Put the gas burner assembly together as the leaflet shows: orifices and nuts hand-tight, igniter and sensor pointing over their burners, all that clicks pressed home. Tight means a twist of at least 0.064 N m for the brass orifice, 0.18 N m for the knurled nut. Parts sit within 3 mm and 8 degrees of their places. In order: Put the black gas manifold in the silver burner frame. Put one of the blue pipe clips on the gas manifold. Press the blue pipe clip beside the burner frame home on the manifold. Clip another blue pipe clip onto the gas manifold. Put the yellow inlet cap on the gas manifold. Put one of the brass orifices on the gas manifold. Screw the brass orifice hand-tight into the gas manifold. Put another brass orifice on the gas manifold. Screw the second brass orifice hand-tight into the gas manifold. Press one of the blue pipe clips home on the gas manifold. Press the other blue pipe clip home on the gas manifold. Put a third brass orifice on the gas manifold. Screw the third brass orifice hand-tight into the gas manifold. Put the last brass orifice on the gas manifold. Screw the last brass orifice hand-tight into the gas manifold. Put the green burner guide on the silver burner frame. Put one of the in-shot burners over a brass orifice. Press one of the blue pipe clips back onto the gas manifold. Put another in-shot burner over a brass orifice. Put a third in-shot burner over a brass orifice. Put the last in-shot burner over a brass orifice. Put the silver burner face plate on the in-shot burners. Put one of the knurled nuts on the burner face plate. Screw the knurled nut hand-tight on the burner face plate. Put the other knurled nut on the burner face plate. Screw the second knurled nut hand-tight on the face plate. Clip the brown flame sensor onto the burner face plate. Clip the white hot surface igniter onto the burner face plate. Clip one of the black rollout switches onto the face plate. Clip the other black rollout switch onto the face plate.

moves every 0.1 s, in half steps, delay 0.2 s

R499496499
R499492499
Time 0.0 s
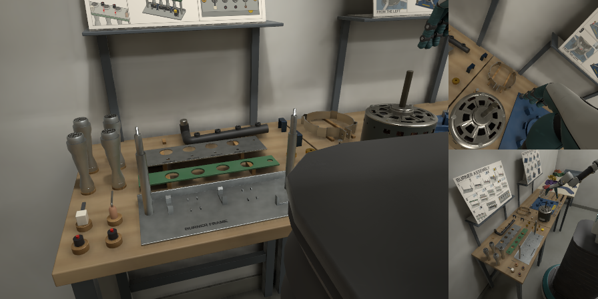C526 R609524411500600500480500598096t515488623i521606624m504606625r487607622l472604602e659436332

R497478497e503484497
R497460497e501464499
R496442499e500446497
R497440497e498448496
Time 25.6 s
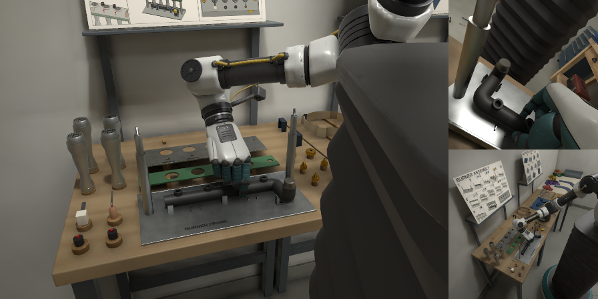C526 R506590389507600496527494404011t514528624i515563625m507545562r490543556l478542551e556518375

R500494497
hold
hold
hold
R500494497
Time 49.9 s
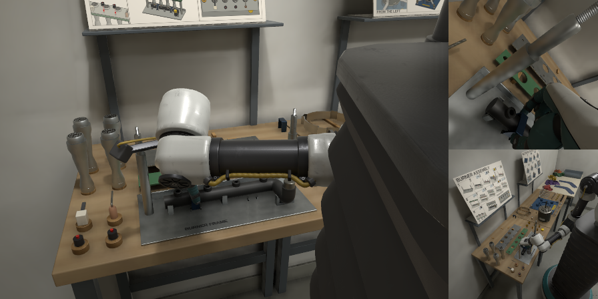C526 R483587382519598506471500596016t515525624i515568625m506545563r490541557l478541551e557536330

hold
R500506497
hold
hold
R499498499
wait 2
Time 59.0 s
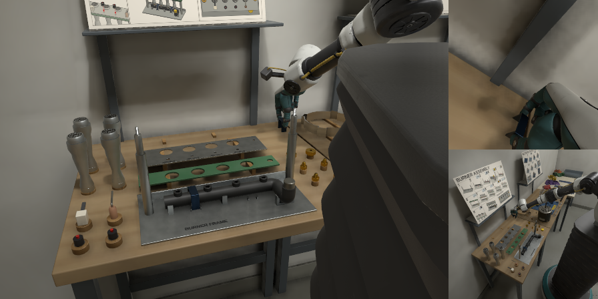C526 R543588482500600500481500598017t515523624i515568625m506543572r490540564l479539558e572501389

Rm500500497r500500497l500500498
Rm500500497r500500497l500500498
hold
R498484493m500500497r500501497l500501498
R494466489
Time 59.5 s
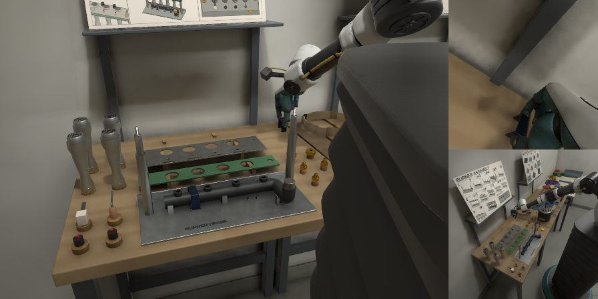C526 R543588482500600500481500598016t515524624i515567625m506543568r490540560l479540555e572501389

R481454471m500500497l500501498
R465460441m500501498r499501499l500501498
R451470418500502500500
R441476402500504500500
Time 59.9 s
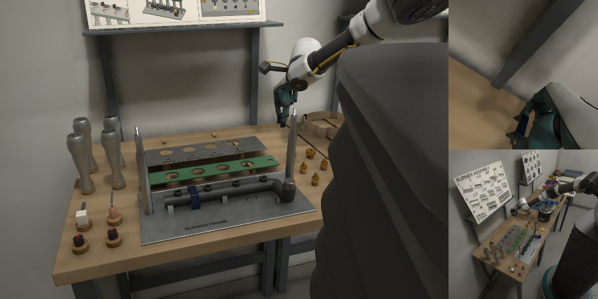C526 R542584480500600500482500598016t515524624i515567625m507544565r490541558l478541552e578496391

R437478395500504500500m500501499r500501499
R437478392497504500500
R440476392497504500500
R442474392
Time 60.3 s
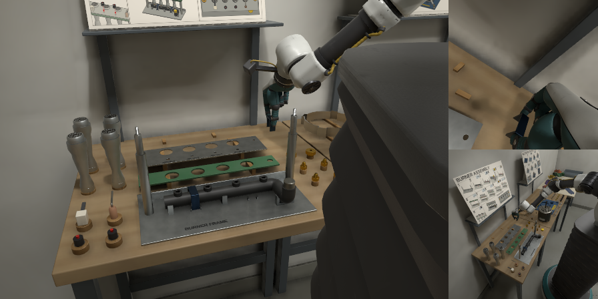C526 R532580463500600501483499599017t515524624i515567625m507545563r490542557l478541551e587485394

R447474391500502500500
R451474389
R458476388
R462482383499498499500
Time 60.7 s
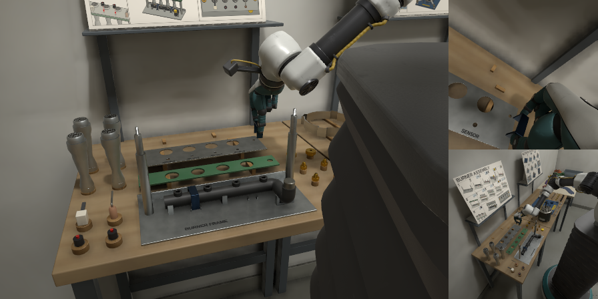C526 R519575440500600501485499599017t515524624i515567625m507545563r490542556l478541551e587480396

R469490382499494499500
R476500380499492499500
R483506382500490500500
R490516383499488501500
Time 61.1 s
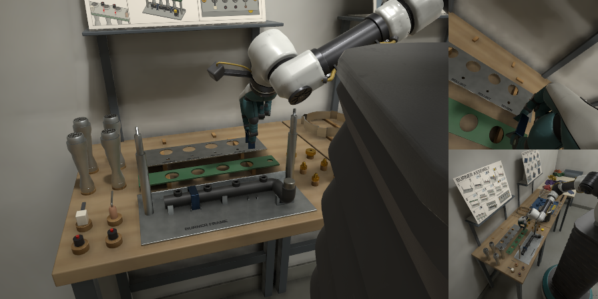C526 R513573418500600500483500599017t515524624i515567625m507545563r490542556l478541551e592492388

R496520394500488500500
R501522409500490500500
R501518435500492500500
R501512467
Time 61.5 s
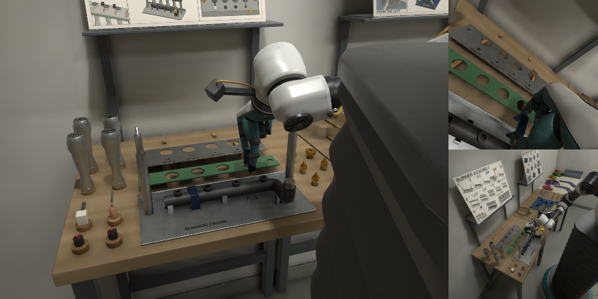C526 R512576396500600500476500597017t515524624i515567625m507545563r490542556l478541551e597513364

R500504489
hold
R499498499
hold
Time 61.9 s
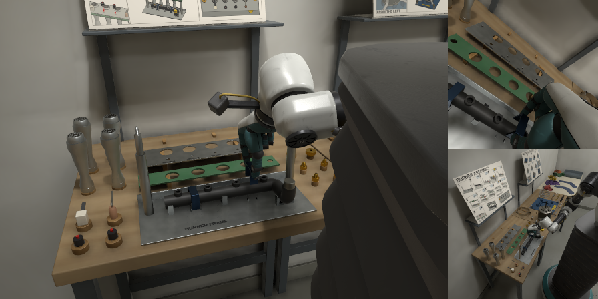C526 R512578390500600501474500596017t515524624i515567625m507545563r490542556l478541551e598519353

hold
hold
R497500500
hold
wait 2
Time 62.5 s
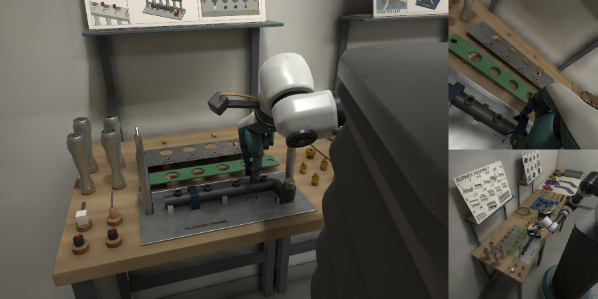C526 R512578390500600500474500596017t515524624i515567625m507545563r490542556l478541551e598519353

R497510500499498501500
R497520500497498500500
R497528500497498500500
R494526500497498500500
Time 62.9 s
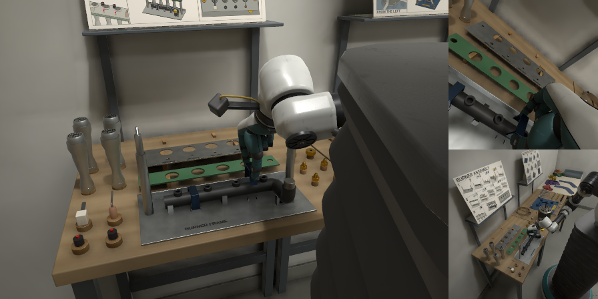C526 R512579391500600500473500596017t515524624i515567625m507545563r490542556l478541551e598519353

R496522499
R496518499
R499510499
hold
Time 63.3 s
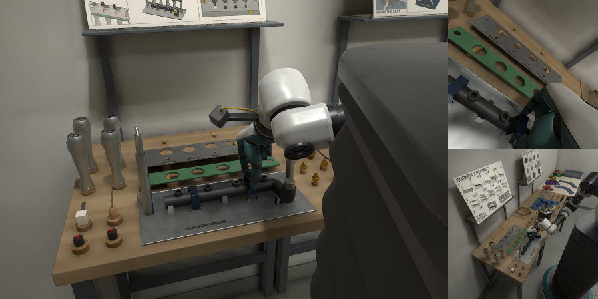C526 R511585391500600498472502596017t515524624i515567625m507545563r490542556l478541551e596520352

hold
hold
hold
R499498499501500501500t501523493r500501499
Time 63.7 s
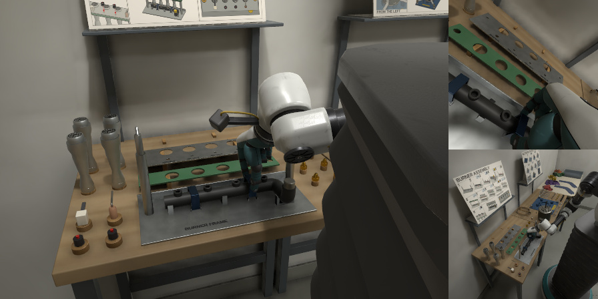C526 R511586391500600498472502596017t515524624i515567625m507545563r490542556l478541551e596521351

R499500499
R499502499500500503500
R497504500
R497504500
R499504499
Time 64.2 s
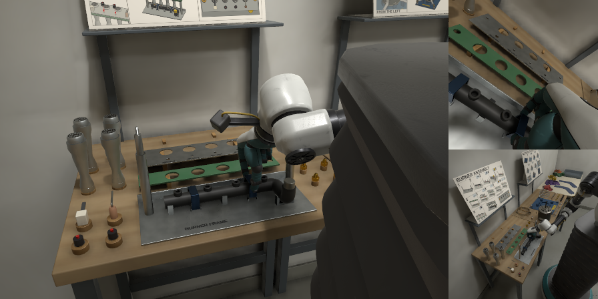C526 R511586391498600498472501596017t514524624i515567625m507545563r490543556l478541551e596521350

R500506500
R500508500
R500510500501500499500
R499498499500500500500
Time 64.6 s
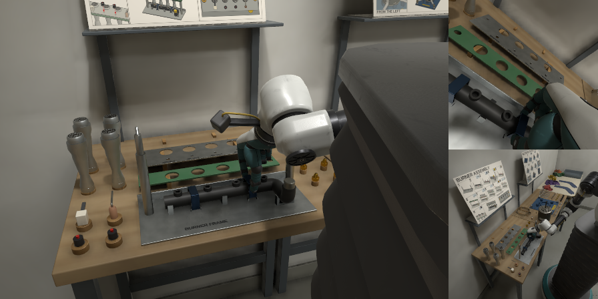C526 R511587391498600498472501596017t514524624i515567625m507545563r490543556l478541551e596521350

hold
R500498500
hold
R499498499501500499500
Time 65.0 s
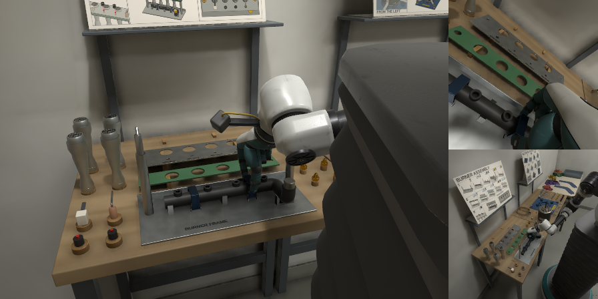C526 R511587391498600498472501596017t514523624i515567625m507545563r490543556l478541551e596521351

hold
hold
R499496499
R500494500
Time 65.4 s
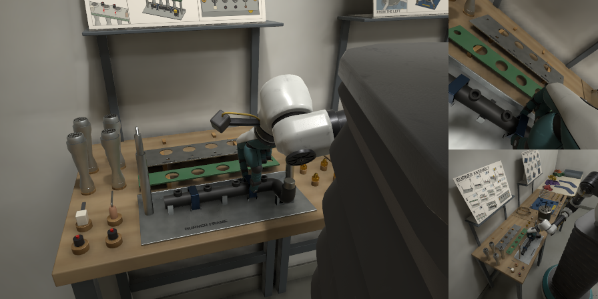C526 R511586391498600498472501596017t514523624i515567625m507545563r490543556l478541551e596521350

R499494499
hold
hold
hold
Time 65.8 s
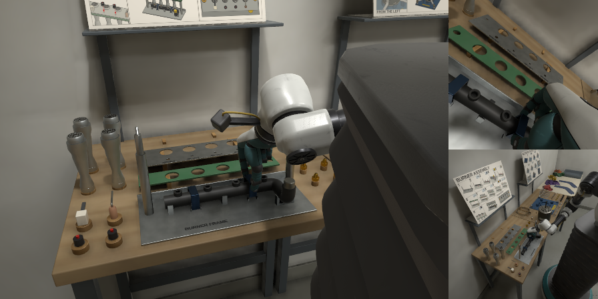C526 R511586391498600498472501596017t514523624i515567625m507545563r490543556l478541551e597521351

hold
R499498499501506499500
R500500497503510500500
R500502497
R499504499500504500500
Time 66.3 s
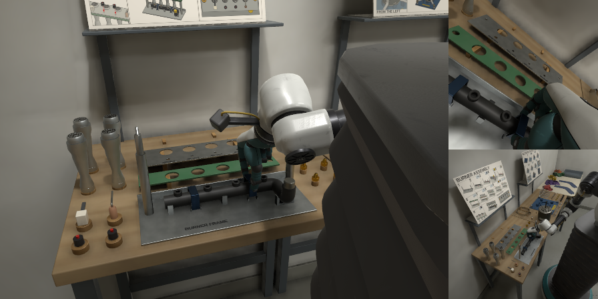C526 R511586391498600499474501597017t513524624i515567625m507545563r490543556l478541551e596521350

R497504500
hold
R499506499t503523493i503480494
R500508500
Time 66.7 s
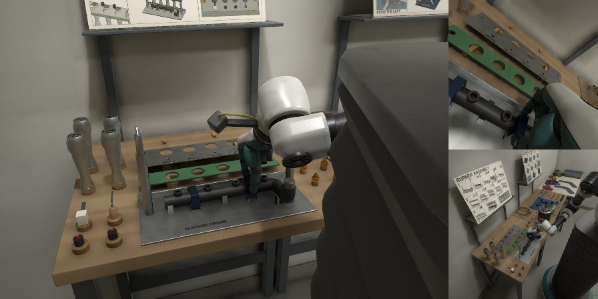C526 R511587391498600499477500597017t513523624i515567625m507545563r490543556l478541551e595522349

R500508500
R499498499
R500498500
hold
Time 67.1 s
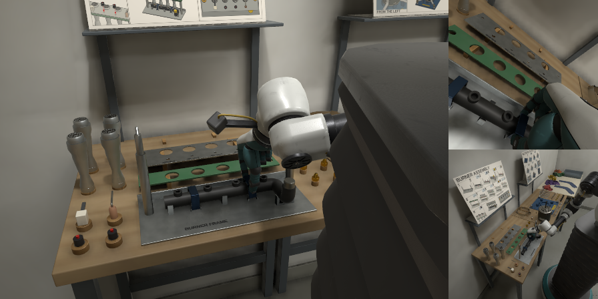C526 R511587391498600499477500597017t514524624i515567625m507545563r490543556l478541551e595522349

hold
hold
hold
R501496499
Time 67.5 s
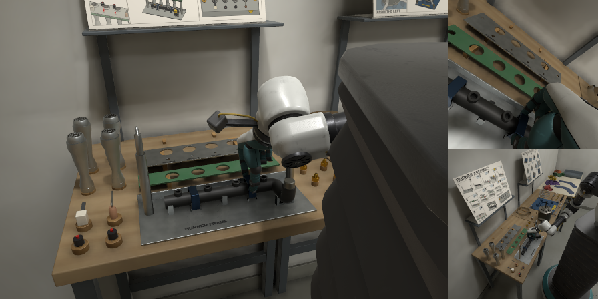C526 R511587391498600499477500597017t514524624i515567625m507545563r490543556l478541551e595522349

R501494499
hold
hold
hold
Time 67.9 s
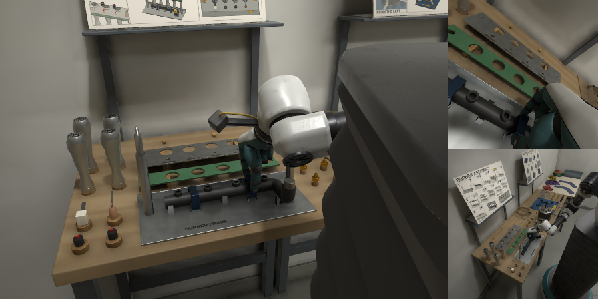C526 R512586391498600499477500597017t514524624i515568625m507545563r490543556l478541551e596522349

R496496499501498501500
R496498499503496503500
R496500499504494501500
R497502497
R499504499
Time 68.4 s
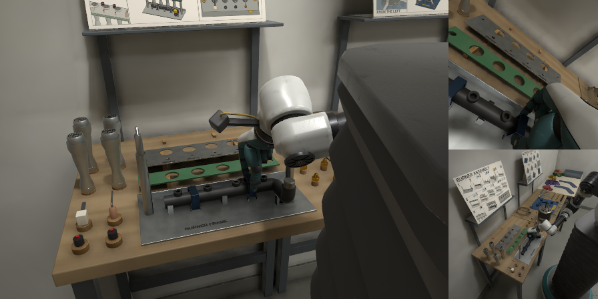C526 R511586391497600500475499597017t514524624i515567625m507545563r490543556l478541551e596522349

R499504499
R499504499
R499506499
R500508500
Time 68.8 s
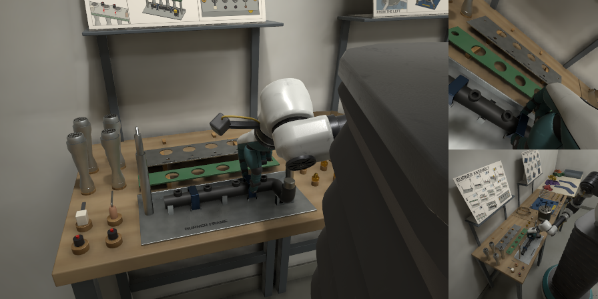C526 R511587391497600501474498596017t514524624i515567625m507545563r490543556l478541551e596522348

R500508500
R500508500
R500498500
hold
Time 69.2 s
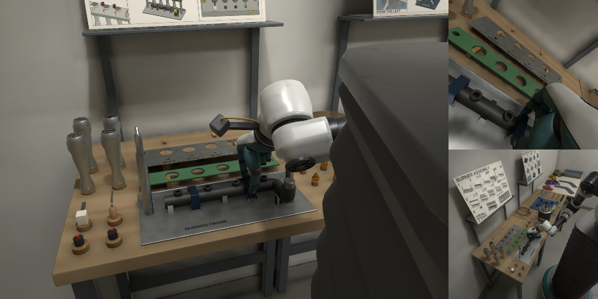C526 R511587391497600501474498596017t514524624i515567625m507545563r490543556l478541551e596522348

R500498500
hold
hold
hold
